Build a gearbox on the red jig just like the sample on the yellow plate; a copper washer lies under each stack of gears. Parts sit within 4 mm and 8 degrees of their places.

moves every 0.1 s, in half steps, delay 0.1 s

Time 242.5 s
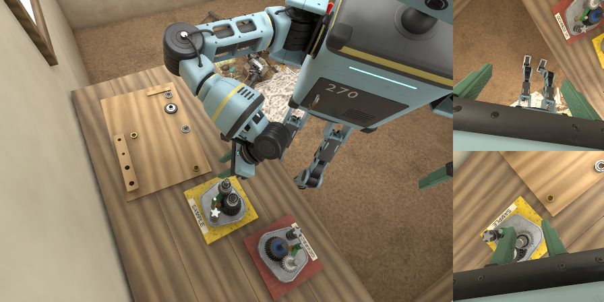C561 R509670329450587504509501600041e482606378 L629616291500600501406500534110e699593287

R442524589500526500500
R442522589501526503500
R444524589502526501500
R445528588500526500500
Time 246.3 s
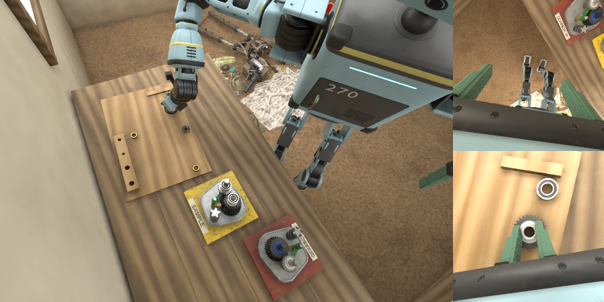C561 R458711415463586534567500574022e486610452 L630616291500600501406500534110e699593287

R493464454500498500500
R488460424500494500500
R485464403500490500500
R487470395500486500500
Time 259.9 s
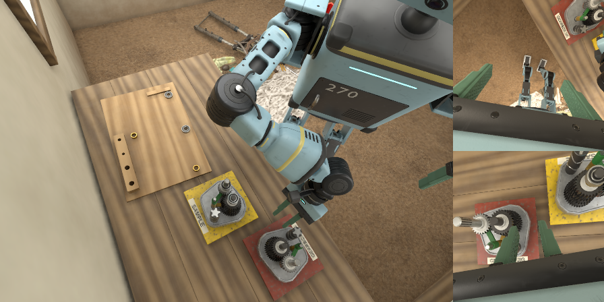C561 R554678293459586471444501583032e511609342 L629616291500600501406500534110e699593287

R464526600502512501500e454516539
R456530597502512501500e451518545
R447528588500512500500e448516552
R437528585501512498500e444514563
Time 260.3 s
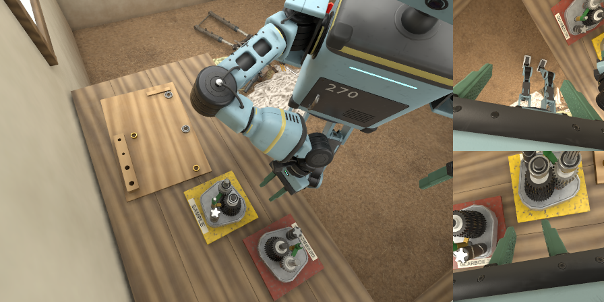C561 R546684315456586475451500587042e501612350 L630615291500600501406500534110e699593287

R427528574502512501500e440508573
R418528564502512501500e443504582
R412526552500512500500e445500592
R406526546500510500500e451498599
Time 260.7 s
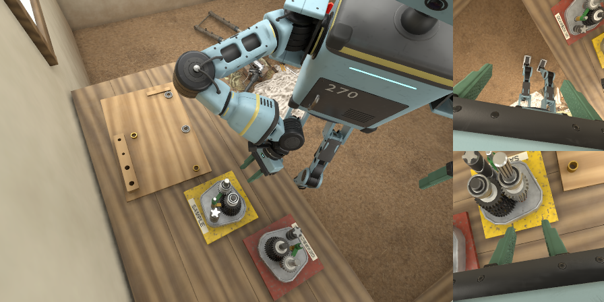C561 R528691333454587480460500592042e485614372 L630616291500600501406500534110e699593287

R402526538502510501500e457494601
R402526529502510501500e468494595
R402528523500508500500e477496588
R406530520500506500500e482504586
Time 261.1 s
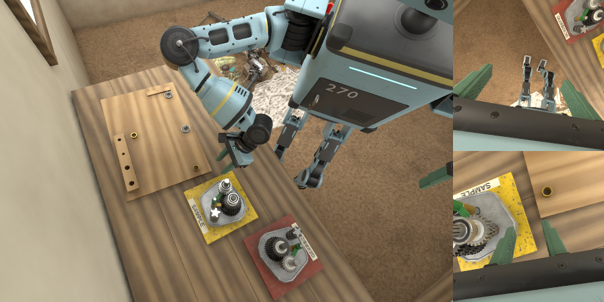C561 R506697341453587484467500595042e477613393 L630615291500600501406500534110e699593287

R420532515500504500500e492516568
R438534509e495510543
R464530505e500508517
R484522502e501508503
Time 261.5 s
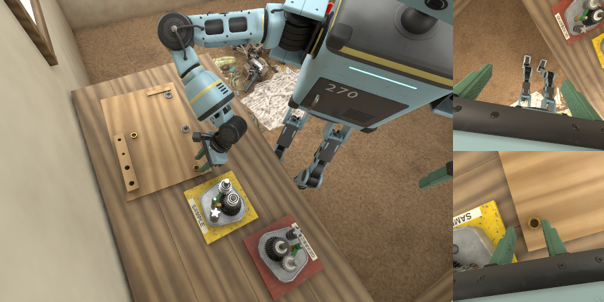C561 R491703344453587485470500595042e476615403 L629615291500600501406500534110e699593287

hold
R500504500
hold
R500500500
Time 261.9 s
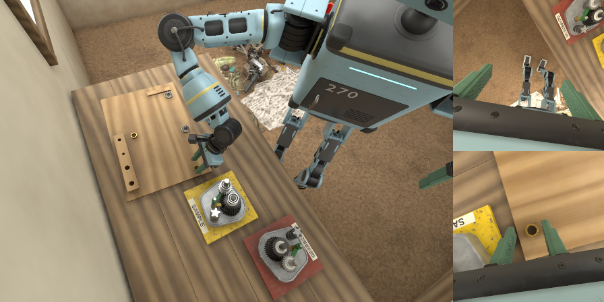C561 R489706344453587485470500595042e476616403 L630616291500600501406500534110e699593287

hold
R499506502
R497516503
R497524503
R497528501
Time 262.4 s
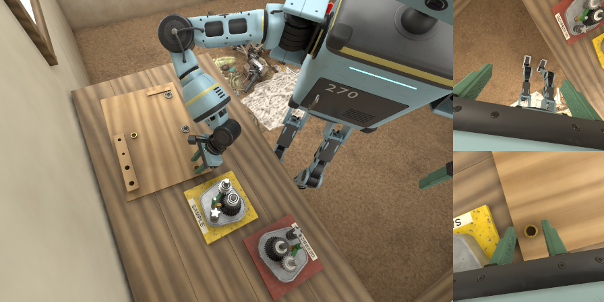C561 R489708344453587485470500595042e476617403 L630616291500600501406500534110e699593287

R500524500
R500514500
R500506500
hold
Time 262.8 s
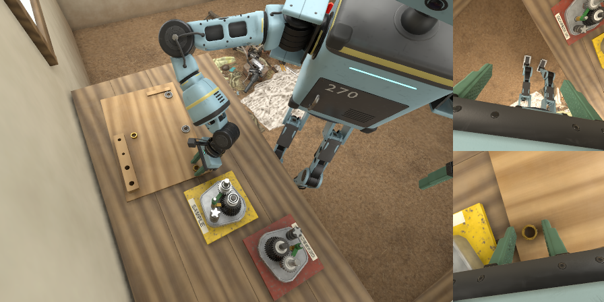C561 R488713344453587485470500595042e476619401 L630616291500600501406500534110e699593287

hold
R502500501500500500460
R500500500500500500460
R500500500500500500460
hold
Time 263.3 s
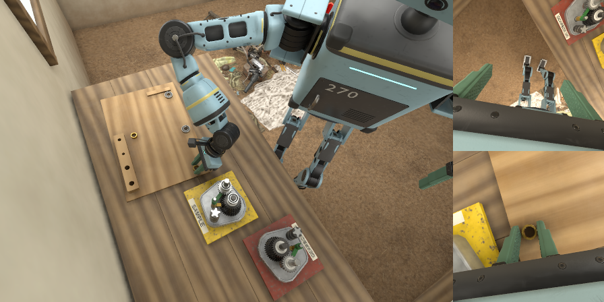C561 R488713345453587485470500595023e476619401 L630616291500600501406500534110e699593287

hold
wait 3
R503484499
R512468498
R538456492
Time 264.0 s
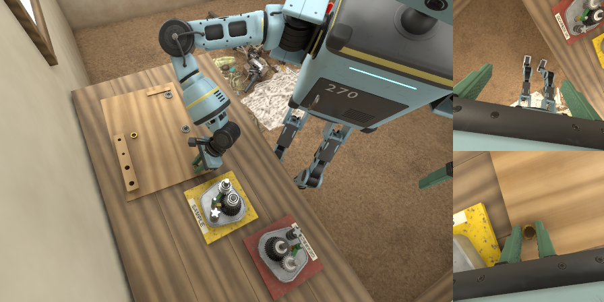C561 R489710344453587485470500595023e476619402 L629616291500600501406500534110e699593287

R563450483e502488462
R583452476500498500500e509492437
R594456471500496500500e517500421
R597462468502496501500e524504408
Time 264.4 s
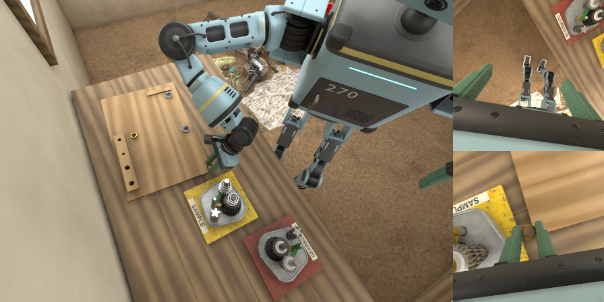C561 R504700340453587484468500595023e477617395 L630616291501600501406500534110e699593287

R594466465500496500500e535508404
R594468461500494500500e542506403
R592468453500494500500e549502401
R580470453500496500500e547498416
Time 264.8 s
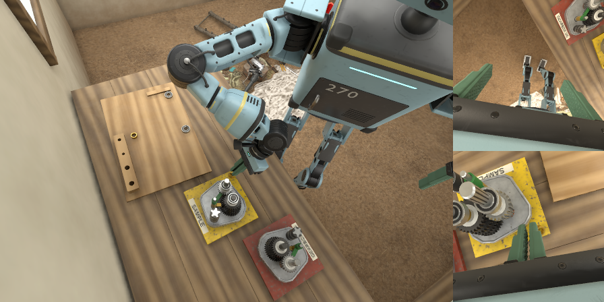C561 R528691331453587482464500593000e487618369 L629616291501600501406500534110e699593287

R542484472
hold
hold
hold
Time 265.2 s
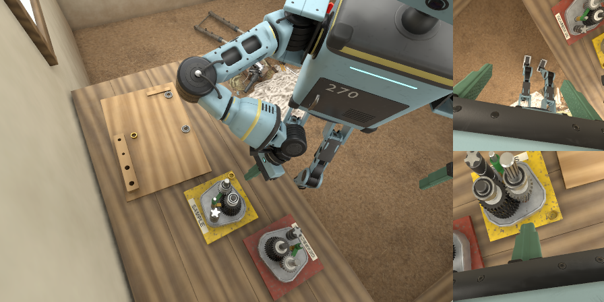C561 R533689327453587482464500593000e491618363 L630616291500600501406500534110e699593287

hold
R496500505500498500500
R489502511500496500500
R480518518500488500500
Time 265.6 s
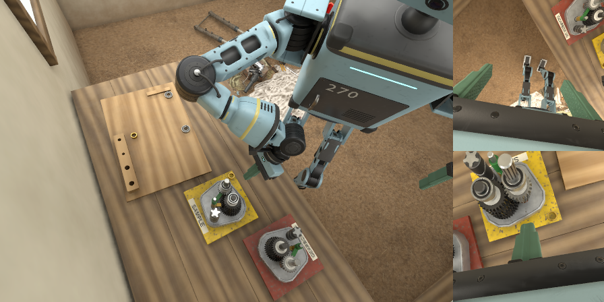C561 R532689328454587481463500593000e490618364 L630616291500600501406500534110e699593287

R473536524500478500535
R469544528500474500500
R471544529500474500500
R474542526500476500500
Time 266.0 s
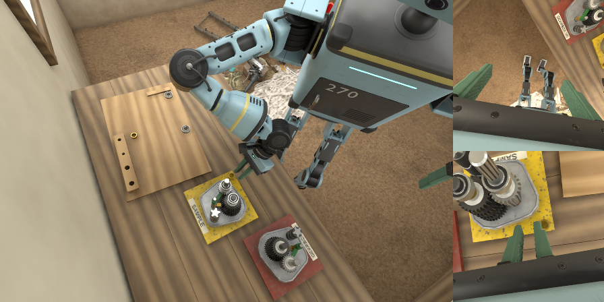C561 R526697333457587474448500586025e485619372 L629616291500600501406500534110e699593287

R479538520500482500500e486504535
R487530512500490500500e492502519
R493520506
hold
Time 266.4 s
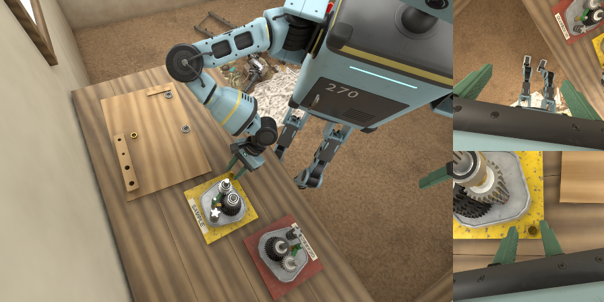C561 R522705337460586470439500579035e482621380 L629616291500600501406500534110e699593287

R500502500
hold
hold
R500508500
R497516501
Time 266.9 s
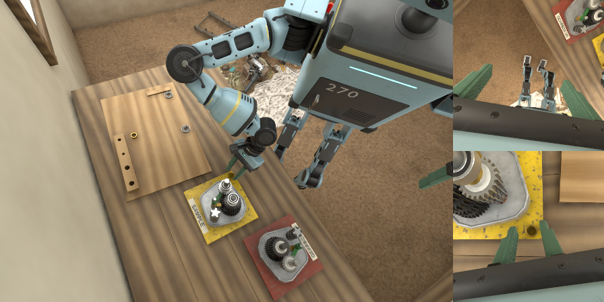C561 R522706337460586470439500579035e482622380 L630616291500600501406500534110e699593287

R497524501
R498528499
R500522500
R500514500
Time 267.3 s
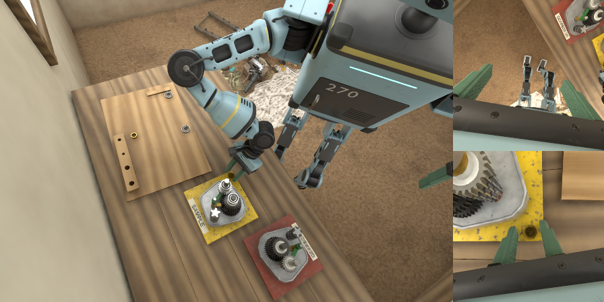C561 R522711337460586470439500579035e483624380 L629616291500600501406500534110e699593287

R500506500
hold
R500500500500500500465
hold
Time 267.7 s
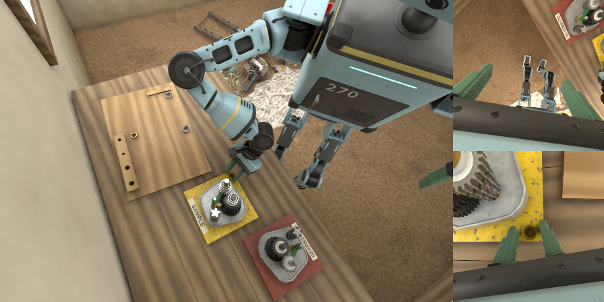C561 R522712337460586470439500579035e483625380 L630616291500600501406500534110e699593287

hold
hold
hold
hold
R503486499
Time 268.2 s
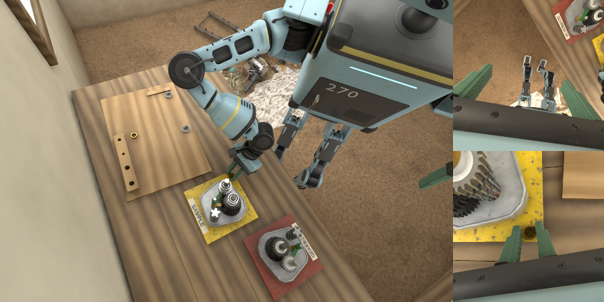C561 R522712337460586470439500579023e483625380 L630616291500600501406500534110e699593287

R506470496e497482497
R519454480e503476477
R535444462500502500500e514478456
R548444446500504500500e526480437
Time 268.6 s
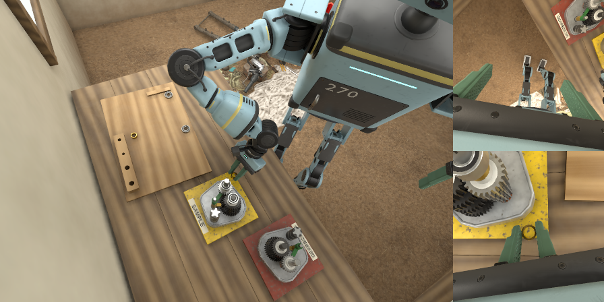C561 R525704334460587469439500579023e483622378 L629616291501600501406500534110e699593287

R555448434500506500500e539484425
R559456429500506500500e546486424
R559460429500506500500e552488426
R554458425500506500500e551486432
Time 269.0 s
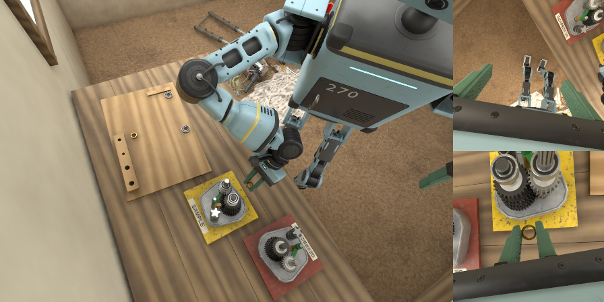C561 R537693320459587471443500582023e491618362 L630615291500600501406500534110e699593287

R551460422500506500500e554486438
R550460421498506499500e556484443
R547458418498508499500
R541458415500508500500
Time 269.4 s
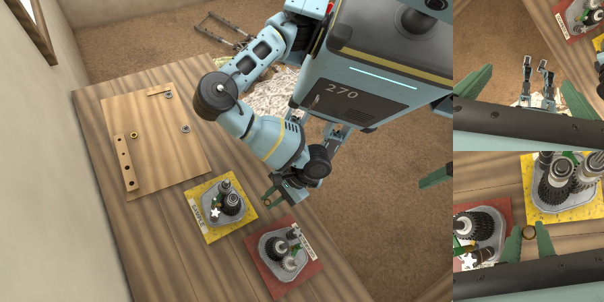C561 R548684302457586473447500585023e503615348 L629616291501600501406500534110e699593287

R537460416500506500500
R533460414498504499500
R531460413498504499500
R528462410498504499500
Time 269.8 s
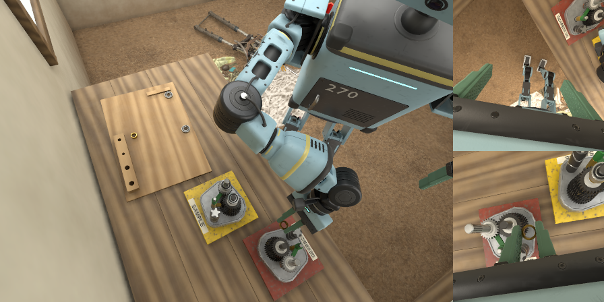C561 R556675283457587476451500587023e516612338 L629616291501600501406500534110e699593287

R525468413497504501500
R521482422
R516496435
R507508462500500500500
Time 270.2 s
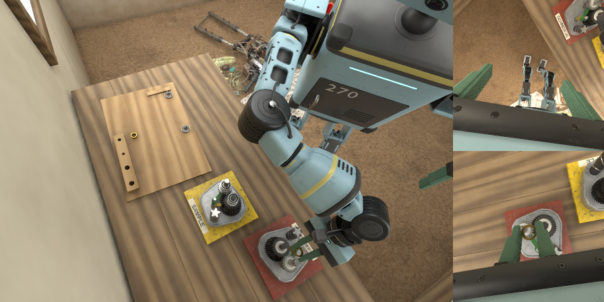C561 R562670264456587477454500589023e533610331 L630616291501600501406500534110e699593287

R502514484
R500512494
hold
hold
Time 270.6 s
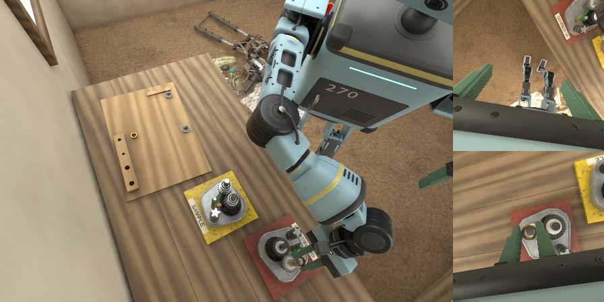C561 R562672261456587477454500589023e536612330 L629616291500600501406500534110e699593287

R500504500
R498510499
R498516499
R500518500
R500514500
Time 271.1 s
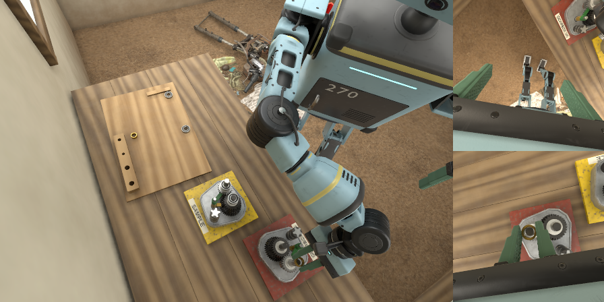C561 R562675261456587477454500589023e536613330 L629616291500600501406500534110e699593287

R500508500
hold
hold
hold
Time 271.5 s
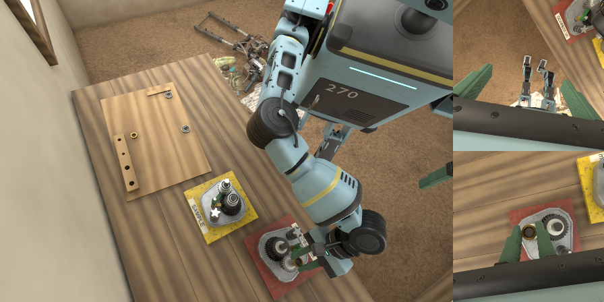C561 R562676261456587477454500589023e536614330 L630616291500600501406500534110e699593287

R500508500
R500518500
R500532500
R500540500
R500542500
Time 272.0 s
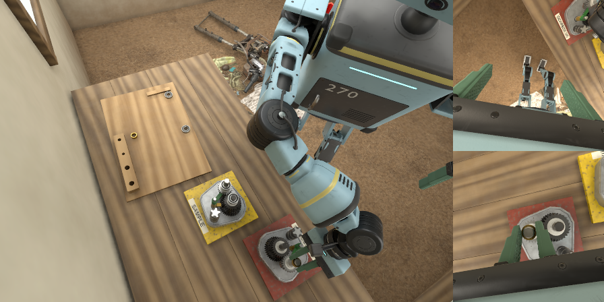C561 R562681261456587477454500589023e537618330 L630616291500600501406500534110e699593287

R502536501
R503524499
R501514498
R500506500
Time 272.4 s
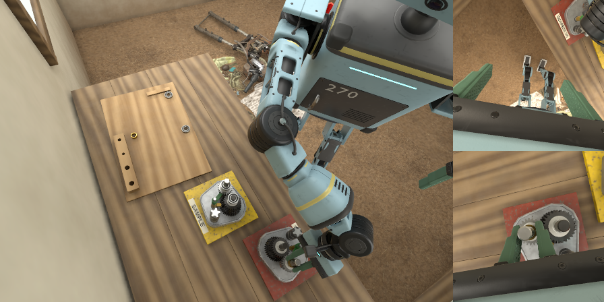C561 R562688261455587477454500589023e538621330 L629616291500600501406500534110e699593287

R500502500
hold
hold
R501500498500500500510
R501496498
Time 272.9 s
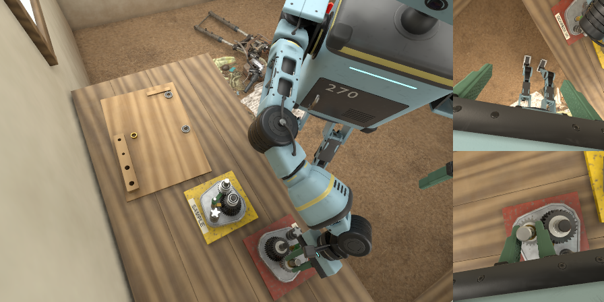C561 R562689261456587477454500589023e538621330 L629616291500600501406500534110e699593287

R500482500
R500466500e492474499
R500444500e490462498
R497430503e485458500
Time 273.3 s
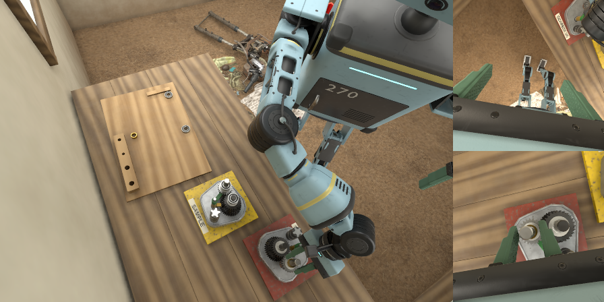C561 R562685261456587477454500589033e538618330 L630616291500600501406500534110e699593287

R481438514
R464458531
R441478549
R424494564
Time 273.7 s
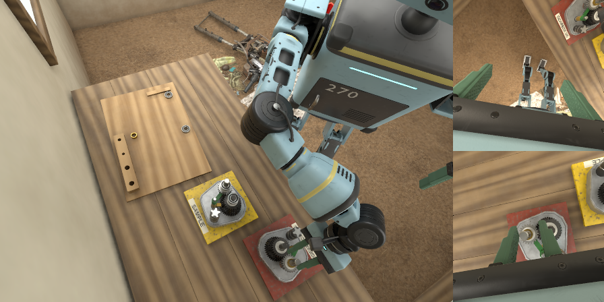C561 R557671266456587477453500589033e525609333 L630616291500600501406500534110e699593287

R416508569
R416514569
R417518570
R417520570e423498566
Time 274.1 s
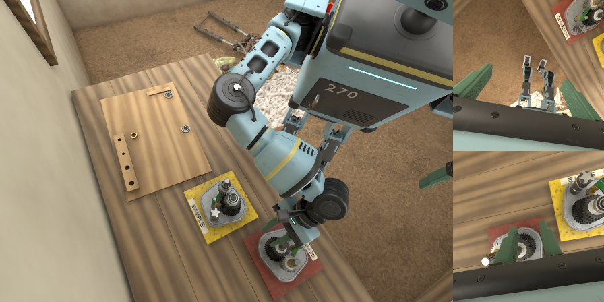C561 R539673281456586476453500589033e505609346 L629616291500600501406500534110e699593287

R418520568e427496572
R418518568e432500576
R419522571e437504580
R420520569500500500509e444504585
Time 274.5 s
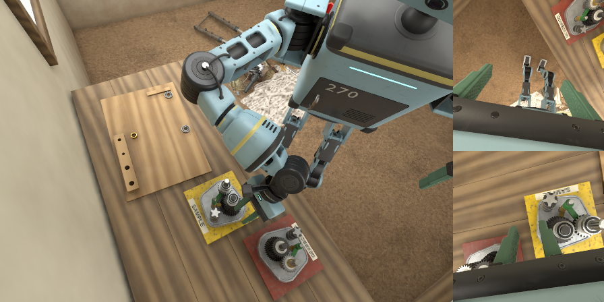C561 R523676295456587477454500589033e493609358 L630616291500600501406500534110e699593287

R418518568e451502588
R418520568
R417522570
R418520568
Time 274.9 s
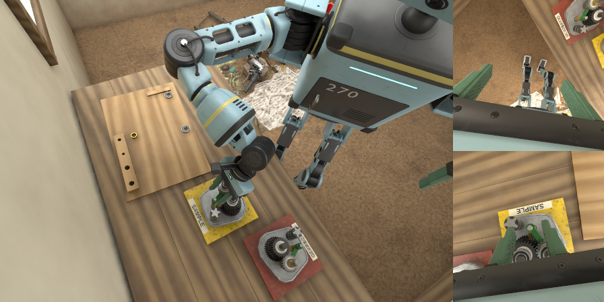C561 R505681310456586476453500589042e482610378 L630616291500600501406500534110e699593287

R421518567
R420518569e484498597
R418520568
R418520568
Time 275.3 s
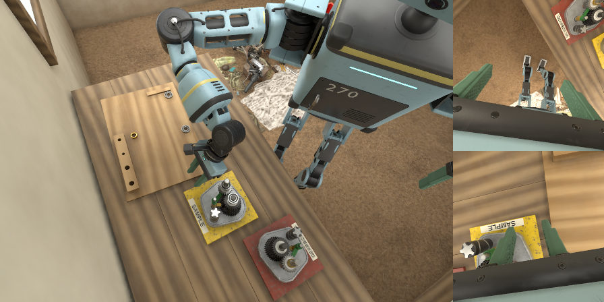C561 R487685325456587477453500589042e476611401 L629616291500600501406500534110e699593287

R418520568
R418518568
R418518568
R418520568
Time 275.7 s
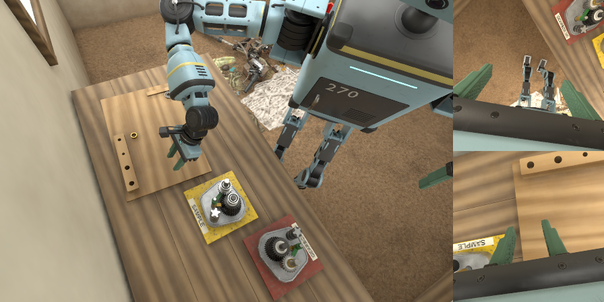C561 R466690343456587477453500589042e477611426 L629616291500600501406500534110e699593287

R418520568
R421520567
R421522567
R418522568e516502541
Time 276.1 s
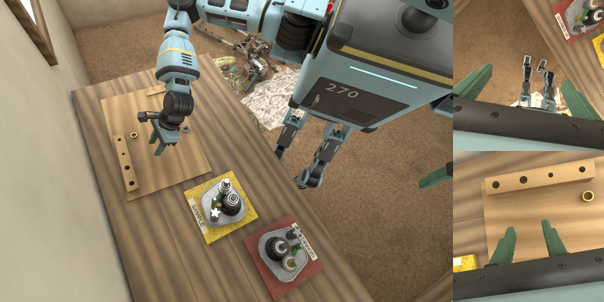C561 R451694356456587477453500589042e480611436 L630616291500600501406500534110e699593287

R418524568e515504532
R424528564e510502519
R435528553e504498506
R450532542e500500496
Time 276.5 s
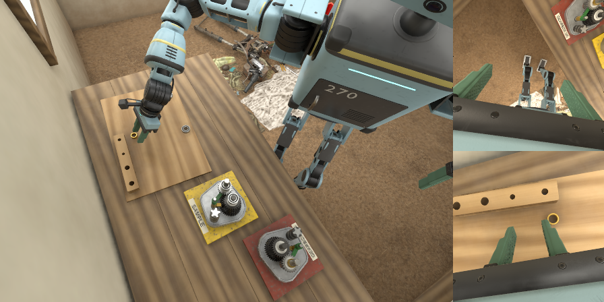C561 R433700371456587477453500589042e482611443 L629615291500600501406500534110e698594287

R470528527e497502490
R486522514e497502490
R496512505e500504494
hold
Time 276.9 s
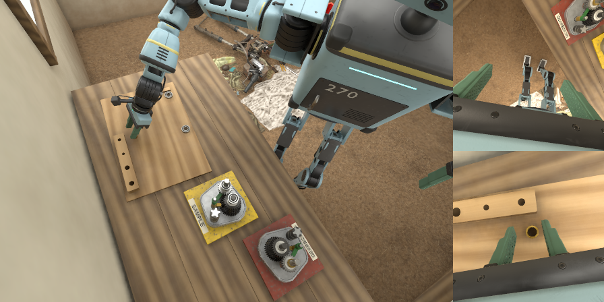C561 R426706377456587477453500588042e482611442 L629615291500600501406500534110e699593287

hold
hold
R501506503
R503514503
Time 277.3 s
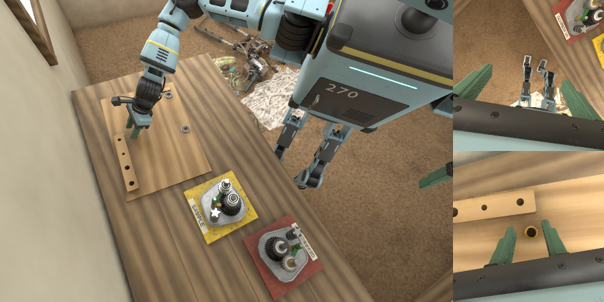C561 R425706377456587477453500589042e482611442 L630616291500600501406500534110e699593287

R501524503
R500528500
R502524501
R502514501
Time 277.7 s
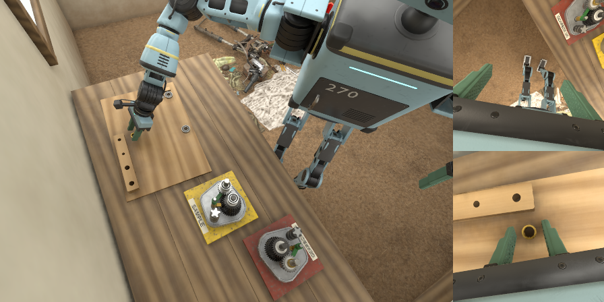C561 R426712378456587477454500589042e480612438 L629616291500600501406500534110e699593287

R500506500
hold
R500500500
R500500500500500500460
R500500500500500500460
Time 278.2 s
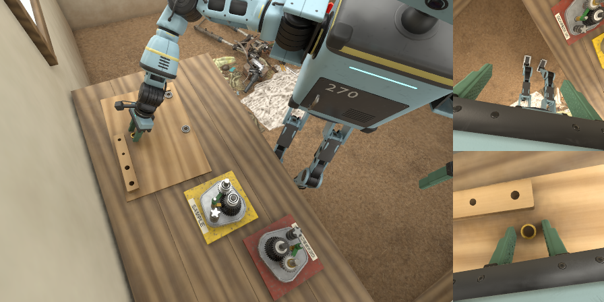C561 R426713378456587477453500589042e480612438 L630616291500600501406500534110e699593287

R500500500500500500460
R500500500500500500472
hold
hold
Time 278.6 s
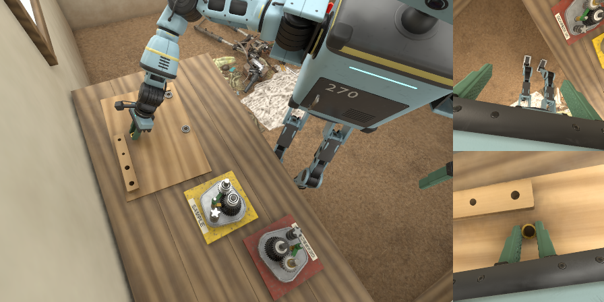C561 R426713378456587477453500589023e480612438 L630616291500600501406500534110e699593287

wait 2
R502486496
R503470486
R513462458
R522460431
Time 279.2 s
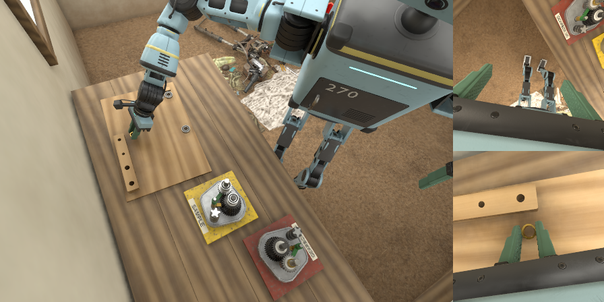C561 R427709376456587477454500589023e481612439 L629616291500600501406500534110e699593287

R528464410
R532470401
R535476400
R538478401
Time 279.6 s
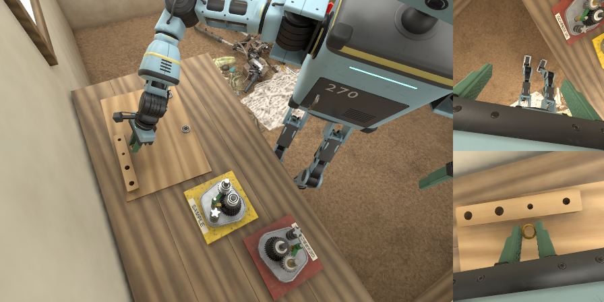C561 R433701356456587477454500589023e478612432 L629616291501600501406500534110e699593287

R542480403
R544480403
R546482404
R547482405
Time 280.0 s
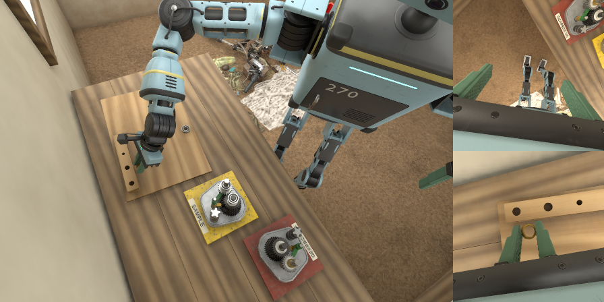C561 R442697334456587477454500589023e476613416 L629616291501600501406500534110e699593287

R553482407
R558480411
R563480415e511496420
R567480420e515494420
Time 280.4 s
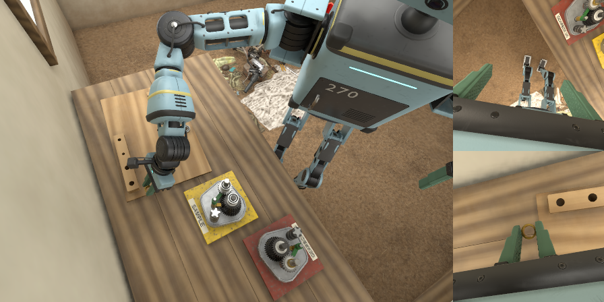C561 R456692311456587477454500589023e477613394 L629616291501600501406500534110e699593287

R572480424e519496428
R577480428e522498429
R583482434e525498428
R588480439e529496430
